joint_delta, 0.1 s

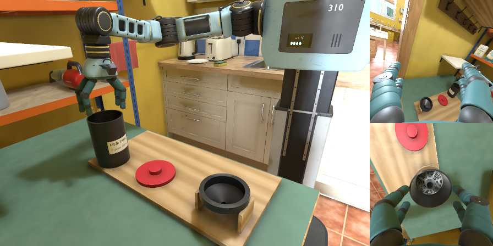R joints 68 67 -57 74 76 -95 22, 522 -492 196, 10 -3 -99, 94 -31 10, 81, tips 18 -49 132, 19 47 132, -19 53 131, -19 -53 131. L joints 44 44 -7 135 -116 63 -51, 486 122 507, 75 -65 -7, -59 -72 35, 112, tips 19 66 131, 19 -66 131, -19 -66 131, -19 66 131. Torso joints 773. Base. Camera 921 17 410, -78 -47 -42, -50 87 -5

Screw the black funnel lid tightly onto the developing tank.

R487461492562494492543531t500485499i500519499m500513500r500487500 L500500500500500500500500 B500500500
